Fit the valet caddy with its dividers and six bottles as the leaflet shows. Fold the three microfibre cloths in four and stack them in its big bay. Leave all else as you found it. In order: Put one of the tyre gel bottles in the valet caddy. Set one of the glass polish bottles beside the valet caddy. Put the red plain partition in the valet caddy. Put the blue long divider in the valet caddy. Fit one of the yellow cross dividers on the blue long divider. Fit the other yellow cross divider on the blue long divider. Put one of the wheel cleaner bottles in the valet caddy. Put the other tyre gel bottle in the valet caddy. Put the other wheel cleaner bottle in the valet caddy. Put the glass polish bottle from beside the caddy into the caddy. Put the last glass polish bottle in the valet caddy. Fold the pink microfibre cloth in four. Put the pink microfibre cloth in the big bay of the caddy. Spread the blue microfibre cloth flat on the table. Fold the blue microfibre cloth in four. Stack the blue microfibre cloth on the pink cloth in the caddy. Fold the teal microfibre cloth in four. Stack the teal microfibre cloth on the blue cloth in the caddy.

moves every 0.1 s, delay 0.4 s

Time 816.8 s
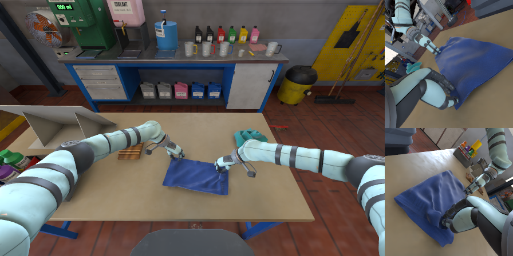C546 R530660334500600500401500517000t514538603i518546605m503543603e602582290 L476661351500600500401500517014t512474604i518447605m504447605e417585303 E500545

R500499498t503523487i498481490m501494497
R501499498t500506497i499493497m501501500
R502499499t499492502i499503500m501507502
R502498499i500502500m500506502
R502498498t500487502i499506500m500509502
R502499498t500494501i500503500m500504501
R502499499t500493500i500506500m500506500
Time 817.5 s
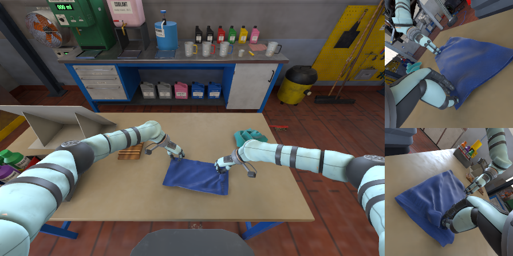C546 R531660333500600500401500517000t513537603i518547605m503544604e602582290 L476661351500600500401500517014t513474604i518447605m503447605e417585303 E500545

R502498499t500499500i500501500m500501499
R502498498t500495500i500506500m500505500 Li500501499
R501499498t500498500i500502500m500501500
R501499499t500494500i500506500m500506500
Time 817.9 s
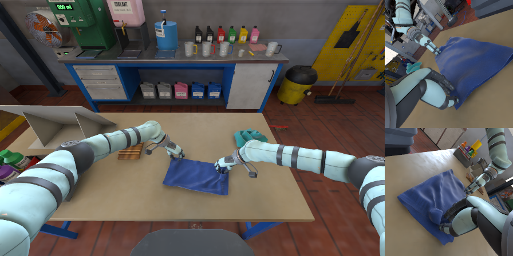C546 R532660333500600500401500517013t513527605i518552605m503552606e603582289 L476661351500600500401500517014t513474604i518447605m503447605e417585303 E500545

R502498499t500498500i500501500m500501500e500498501 Li500499500
R502498498t500494500i500506500m500506500e501498501 Li500499501
R501499498e501500500
Re500501500 Le503498502
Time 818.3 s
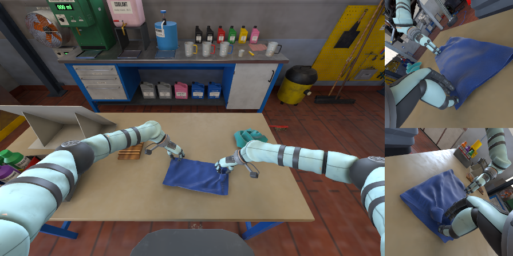C546 R533660333500600500401500517021t513523605i518556605m503556606e604582289 L476661351500600500401500517014t513474604i518448605m503447605e417585303 E500545

R500498499
hold
hold
R499494499t500498500i500501500m500501500 L500495499t500501500i500499500
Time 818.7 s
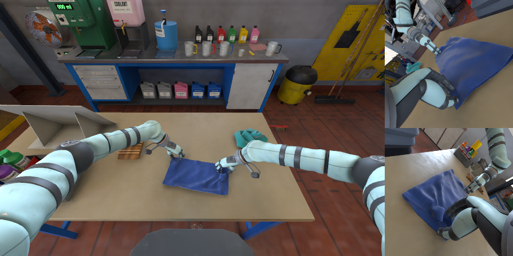C546 R533660333500600500401500517033t512517605i518562605m503562605e604581289 L476661351500600500401500517014t513474604i518448605m503447605e417584304 E500545

R499488499m500502500 L500490499t500503500i500497500m500498500
R498484498t500497500i500503500m500503500 L501486499t500502500i500498500
R496482496501499501500t500498500i500502500m500502500 L502484498t500502500i500498500m500497500
R491484492t500497500i500503500m500502500 L504484497499500500500t500502500i500498500
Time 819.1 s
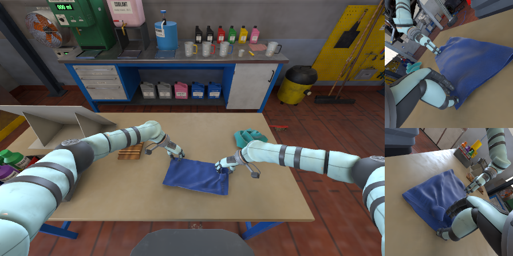C546 R533659333500600500401500517034t512516605i518563605m503563605e604580289 L476661351500600500401500517014t513474604i518447605m503447605e417584304 E500545

R487488489500500500500 L508485497t500502500i500498500m500498500
R484491488m500502500 L512488497t500503500i500497500m500497500
R483492488t501498500i500501500 L514492496
R483493487i500501500 L516493495t500504500i500496500m500497500
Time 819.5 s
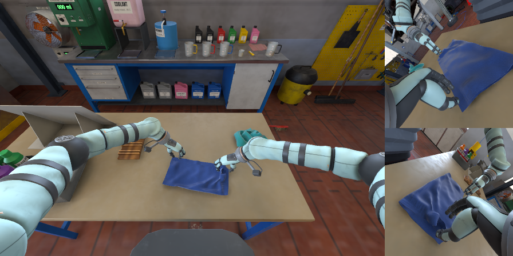C546 R532653332499600501401499516039t512514605i518565605m503565606e606577289 L477655351500600500401500517019t513476604i518445605m503445605e415581304 E500545

R483493486i500501500m500501500 L516494495t500502500i500498500
R483494487t500499500i500501500 L516495495t500504500i500496500m500496500
R482496488 L516495495t500502500i500498500m500498500e511496505
R481499490 L516496495t500504500i500497500m500497500
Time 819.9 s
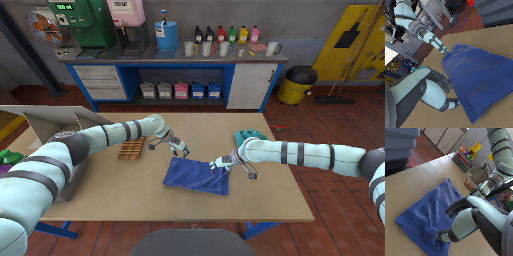C546 R525650327500600500401500517043t513512605i518567605m503567606e605575290 L482651350500600499401500517025t513479604i518442605m503442605e416578306 E500545

R480501492 L516498495t500502500
R480503492 L517500496t500503500i500498500m500498500
R480503493 L516502496i500498500m500498500
R480503493 L516503495
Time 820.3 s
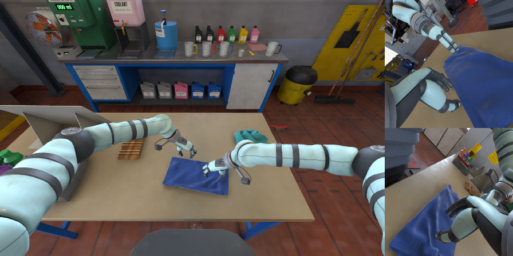C546 R518648322500600500401500517044t513511605i518568605m503568606e603576292 L490649348500600499401500517031t512482604i518438605m503439605e420577307 E500545

R480504493 L515503495t500502500i500498500m500498500
R482503494 L514502496i500499500
R485502495 L512502497i500499500
R488502496 L509501497
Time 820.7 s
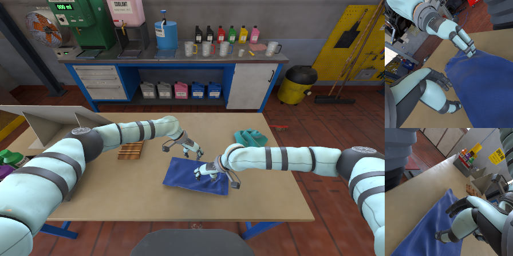C546 R509650319500600500401500516045t513511605i518568605m503568606e598580295 L497651346500600499401500517036t512485604i518436606m503436605e425578308 E500545

R491501497 L507500497
R495499498
hold
hold
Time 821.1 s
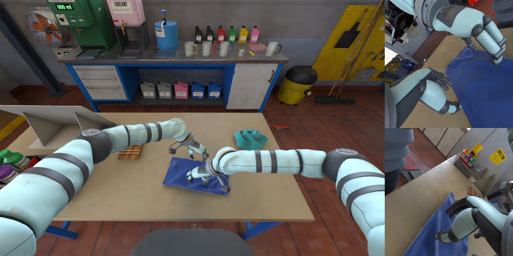C546 R502652317500600500401500516045t513511605i518568605m503568606e592584296 L503652345500600499401500517039t512487604i518435605m503435605e430579308 E500545

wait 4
R500501498 L499500498
R500503498 L500502499
R501504498 L501504499
R501505499 L501505499
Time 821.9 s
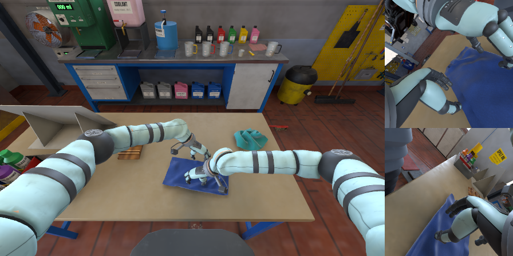C546 R500652316500600500401500516045t513511605i518568605m503568606e590585297 L505653345500600499401500517039t512487604i518435605m503434605e431580308 E500545

R501506499 L501506499501500500500
R501506498 L501506499
R501505498 L501506499
R501505498 L501505499
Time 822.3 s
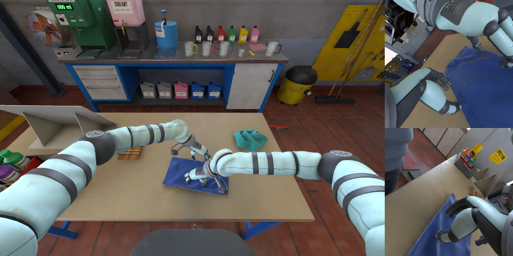C546 R500654316499600500401499517045t513511605i518568605m503568606e590586296 L505654345500600499401500517039t512487604i518435605m503434605e432581308 E500545

R501505498 L501505499
R501505498500500499500 L501504499
R500503499 L500503499
R500502499 L500502499
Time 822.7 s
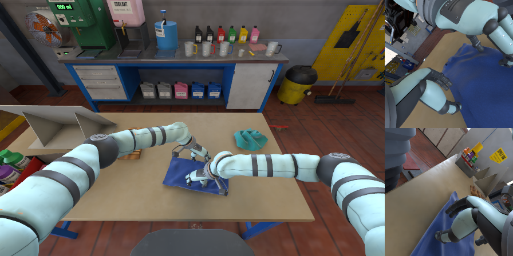C546 R501657316500600500401500517045t513511605i518568605m503568606e590588295 L505657345500600500401500517039t512487604i518435605m503434605e434583307 E500545

hold
hold
hold
R499499499 L499499499
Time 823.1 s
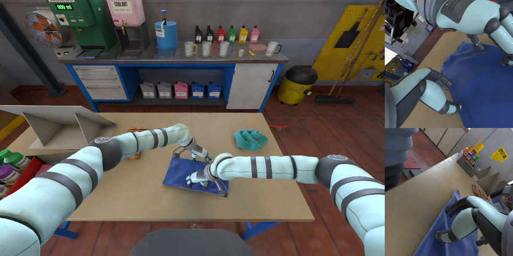C546 R501660316500600500401500517045t513511605i518568605m503568606e589589295 L506660345500600500401500517039t512487604i518435605m503434605e436585306 E500545

L499500499
R500500499 L500500498
R500500499 L500501498
R499500499 L499501499
R499500499 L499501499
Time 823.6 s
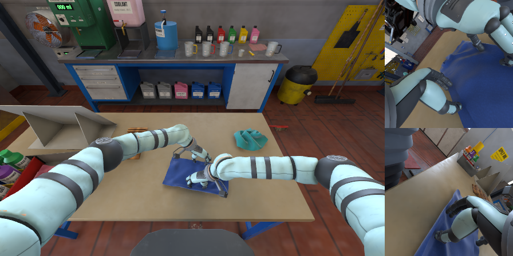C546 R501660316500600500401500517045t513511605i518568605m503568606e589589295 L506661345500600500401500517039t512487604i518435605m503434605e437585306 E500545

Lt501500500
R500500499
R500501500t500504500i500497500m500498500 Lt501496500i500503500m500501500
Rt501514498i500491499m500495499 Lt501486498i500509499m500504499
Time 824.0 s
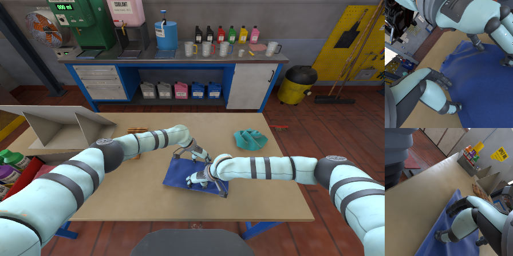C546 R501661316500600500401500517045t513511605i518568605m503568605e589590295 L506661345500600500401500517040t512487604i518435605m503435605e437586306 E500545

Rt501523495i500485497m500492498 Lt502478495i499515497m501507498
Rt501521495i500486497m500491498 Lt502478494i499515496m501508498
Rt501513497i500490498m500493499 Lt501484495i500511497m500507499
R500500499t500502500i500497500 Lt500497500i500503500
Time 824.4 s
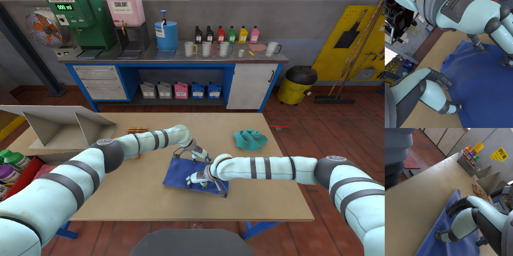C546 R501661316500600500401500517042t513512605i518567605m503567605e589590295 L506661346500600500401500517038t512486604i518435605m503435605e437586306 E500545

Rt500497502i500500501m500498501 L499500499t499504502i500499501m500501501
R499500498t499494502i500502501 Lt499507503i500499501
Ri500502501m500499501 Lt499506503i500498502m500500502
R500501499t500496501i500502501 L499501499t500506503i500497502
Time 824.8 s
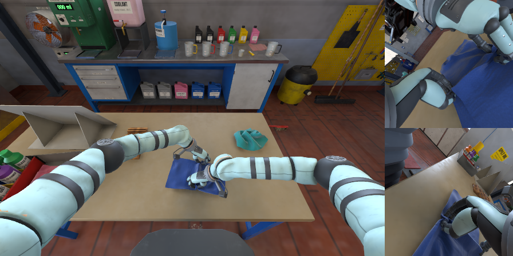C546 R501661316500600500401500517009t514533601i518552603m503557603e589590294 L506662345500600500401500517004t514463599i517450602m504444603e437586306 E500545

Rt500496501m500500501
Ri500503501 L499502499i500498501m500500501
Rt500496501 Li500498501
Rt500495501i500505501m500503501 L499502499t500506501i500495501m500498501
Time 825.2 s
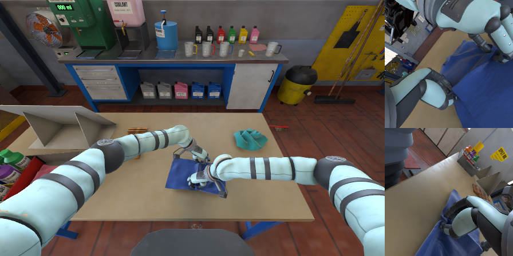C546 R501661316500600500401500517014t513528603i518552604m503555604e589590295 L506662346500600500401500517010t513470603i517449604m504446604e437586306 E500545

Rt499493501i500507501m500505501 L499501499t500509501i500493501m500496501
Rt499492501i500507501m500505501 Lt500510501i501492501m500495501
R500501500t499492501i500507501m500505501 Lt500509501i501493501m500495501
Rt500493501i500506501m500505501 Lt499508501i501494501m500496501
R500501499t500494501i500506501 Li500494501m500496501
Rt500495501 L499501499t500505501
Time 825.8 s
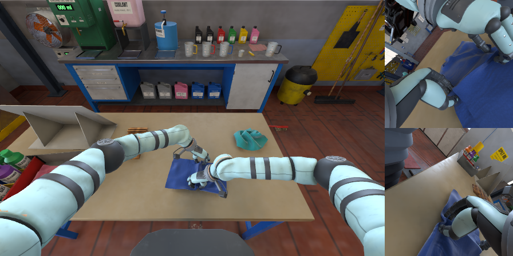C546 R501661316500600500401500517022t513523603i517556604m503558604e589590295 L506661346500600500401500517018t513476604i517445605m504444605e437586306 E500545

Rt500500501i500502501m500501501 Lt500497500i500501500m500501500
Rt501514497i500493499m500496499 Lt501486497i500508498m500505499
Rt503527492i500484496m500492498 Lt502475492i499515495m500508497
R500501500t504534485i500478492m500488496 L500500499t503473489i499517494m500509497
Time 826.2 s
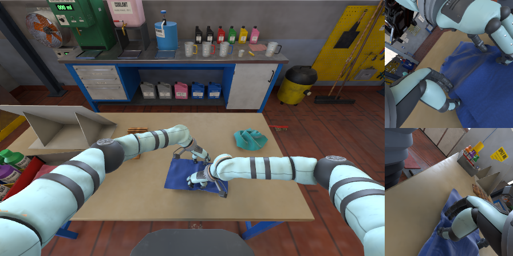C546 R501661316500600500401500517030t513518604i517560605m503561605e589590295 L506661346500600500401500517028t513481604i518441605m504441605e437586306 E500545

Rt503528486i499481492m501489496 L500499499t503475488i499516494m500509497
Rt502516492i499487495m500492498 L500499498t502484492i500512496
R500500498t501511496i499490498m500496500 L499500498t502487494i500511497m500503500
Rt501506498i501493498m500498500 L499501498t501491497i500509498
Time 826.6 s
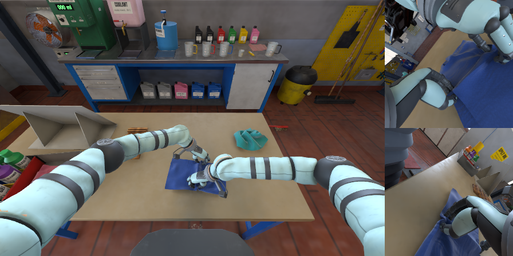C546 R501661316500600500401500517002t514537600i518549602m503554603e589590295 L506662345500600500401500517001t514463600i517451602m504448603e437586306 E500545

R499501499t501503500i500495499m500499501 Lt500496499i500506499m500500501
Rt500500501i500497500 Lt500498500i500503500m500500501
R500501499t500497502i500499501m500500501 Lt500500501i500502500
Rt500497502 Lt500502501i500500501m500499501
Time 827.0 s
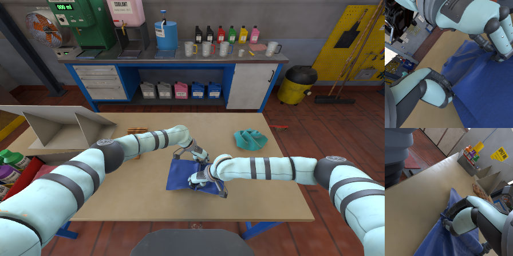C546 R501661316500600500401500517000t513538600i517550604m503551603e589590295 L506662345500600500401500517000t514463600i517451603m503451603e437586306 E500545

Rt500497501i500501500 Lt500502501
Rt500495502i500502501m500501501 L499501499t500504501i501498501m500498501
Rt499493502 Lt499504502i501497501
Rt499493502i501502502 Lt500498500i500501500m500500501
Rt500493502i501503502m500501502 Lt501492498i500504499m500502500
Lt501490496i500505498m500503499
R500502499t500499500i500501500m500501500 L499501499t502484493i499510496m500505498
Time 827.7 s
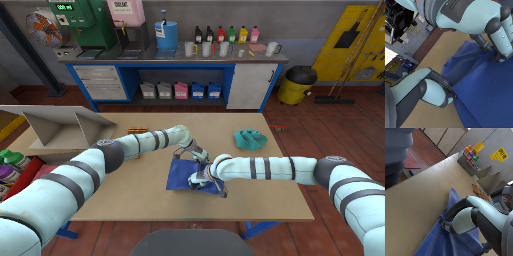C546 R501661316500600500401500517004t513533603i517549604m503550604e589590295 L506661346500600500401500517003t513467603i517452604m503451604e437586306 E500545

R500502499t501512496i499493497m500497498 Lt502479489i499513494m500507497
R500501499t502522491i499486494m500493497 Li499514494
Rt503526488i499484493m500492497
Rt504529484i499481490m501491496 Lt504473484i500519491m501507497
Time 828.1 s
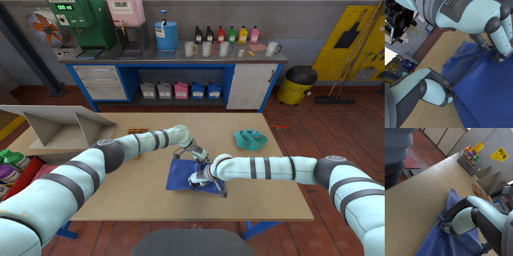C546 R501661316500600500401500517008t513528604i518549605m503550605e589590295 L506662346500600500401500517000t513465603i517453604m503452604e437586306 E500545

R500501499t505531482i499480489m501491495 Lt505471482i500521490m501508496
Rt505531481i500479489m501490495 Lt505470482m501509496
Li500521489
Rt504531481i498478488 L499502499t504469481i499521489
Li499522489
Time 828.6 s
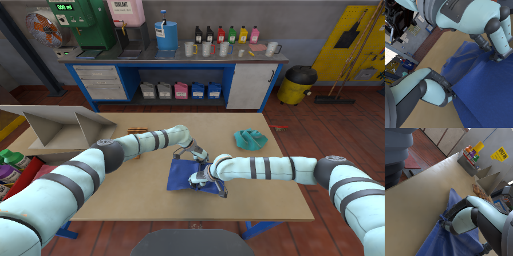C546 R501661316500600500401500517000t513534603i517546604m504547604e589590295 L506662346500600500401500517000t513464602i516453604m503454603e437586306 E500545

L499501499
hold
Lm500509495
Rt504532481 L499501499
hold
